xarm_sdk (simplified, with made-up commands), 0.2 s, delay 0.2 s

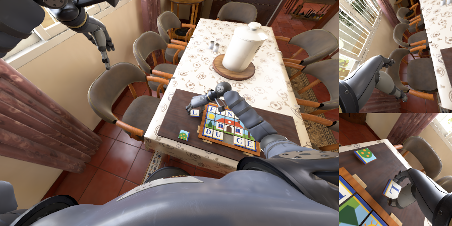R 471 -238 51, 0 0 -100, 22 98 0, 51, tips 15 13 124, 24 79 125, 7 78 125, -9 41 58, -21 40 52. L 540 131 420, 0 0 -100, -100 0 0, 96, tips 15 12 123, 21 -106 124, 4 -106 125, -13 -107 122, -28 -104 102. Base. Camera 119 -12 653, 53 -10 -84, -18 -98 0
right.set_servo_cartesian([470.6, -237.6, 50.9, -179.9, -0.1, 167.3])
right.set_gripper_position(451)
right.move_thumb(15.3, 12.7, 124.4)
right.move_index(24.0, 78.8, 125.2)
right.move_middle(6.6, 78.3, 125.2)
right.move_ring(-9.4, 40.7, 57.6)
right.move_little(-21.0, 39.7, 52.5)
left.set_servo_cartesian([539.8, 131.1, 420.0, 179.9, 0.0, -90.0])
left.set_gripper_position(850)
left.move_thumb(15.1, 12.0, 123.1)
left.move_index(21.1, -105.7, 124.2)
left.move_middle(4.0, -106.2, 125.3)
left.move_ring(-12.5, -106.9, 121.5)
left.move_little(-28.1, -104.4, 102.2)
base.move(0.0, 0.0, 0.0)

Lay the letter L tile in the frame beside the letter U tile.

right.set_servo_cartesian([398.0, -292.8, 69.2, -179.9, 0.1, 161.3])
right.set_gripper_position(318)
right.move_thumb(16.0, 22.8, 123.5)
right.move_index(23.6, 74.2, 124.7)
right.move_middle(6.4, 73.3, 124.2)
right.move_ring(-10.4, 41.7, 56.6)
right.move_little(-20.5, 39.9, 52.3)
left.set_servo_cartesian([539.0, 130.8, 420.4, 180.0, 0.0, -90.0])
